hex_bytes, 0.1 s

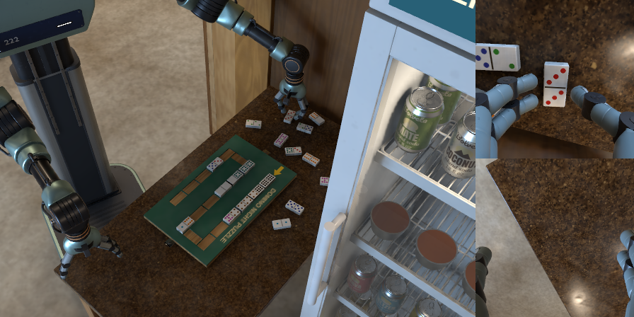R -385 1288 691, 0 100 0, 88 0 48, 126, tips 0 -75 146, 12 74 147, -12 74 147. L 177 1367 1304, 0 100 0, -91 0 41, 33, tips 0 25 145, 12 -25 146, -12 -25 146. Base. Camera 1398, 0 78 63, 100 0 0

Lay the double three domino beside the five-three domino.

8008008008008008000008008008008008008008008008008027F381F800800800CC78007C57E68008357F380082D7F3800800800
